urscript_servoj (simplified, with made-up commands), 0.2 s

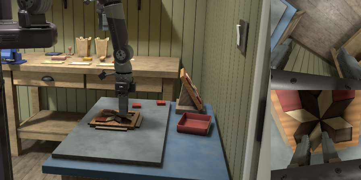R joints 35 43 53 71 -1 13 -7, 358 -395 70, 0 -1 -100, 46 89 0, 26. L joints -9 20 6 117 0 38 9, 405 137 343, 0 1 -100, 0 100 1, 94. Torso joints 858. Base. Camera 14 -1547 488, 31 91 -27, 95 -32 1
right: servoj([0.6031, 0.7435, 0.9205, 1.2405, -0.0123, 0.2302, -0.1167])
right: rq_move(184)
left: servoj([-0.1510, 0.3466, 0.0990, 2.0359, -0.0070, 0.6614, 0.1561])
left: rq_move(0)
set_torso([0.858])
set_base([0.000, 0.000, 0.0000])

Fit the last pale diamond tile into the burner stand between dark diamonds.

right: servoj([0.6055, 0.7666, 0.9194, 1.2254, 0.0130, 0.2210, -0.1440])
right: rq_move(195)
set_base([0.000, 0.000, 0.0002])
